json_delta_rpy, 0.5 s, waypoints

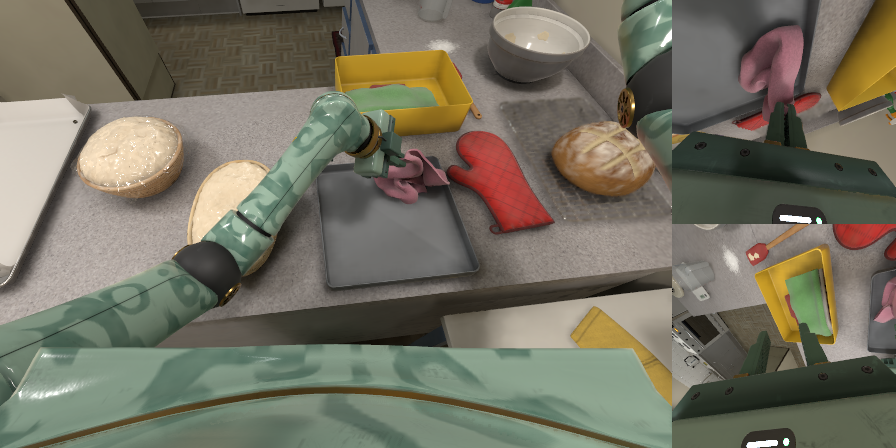R 694 -276 344, 50 13 -86, -87 2 -50, 40. L 515 -132 101, 28 -64 -71, 87 -14 47, 3. Base. Head 0 60. Camera 105 0 548, 50 0 -87, 0 -100 0

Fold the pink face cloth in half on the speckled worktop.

{"right": {"position": {"x": -30.5, "y": -4.4, "z": -7.6}, "rotation": {"roll": 8.2, "pitch": 3.3, "yaw": 2.4}}, "left": {"position": {"x": -7.3, "y": 1.2, "z": 44.7}, "rotation": {"roll": 7.6, "pitch": 11.1, "yaw": 16.7}, "grip": 0.01}, "base": {"forward": 0.0, "left": -0.1, "turn_left": 0.0}}
